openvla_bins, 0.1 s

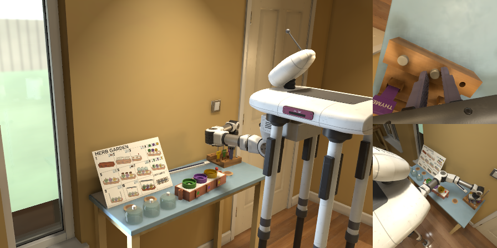R 305 223 2309, -3 96 28, -22 26 -94, 22. Base. Camera 900, 3 -96 -28

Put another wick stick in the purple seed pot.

128 129 128 128 128 128 51 128 128 128
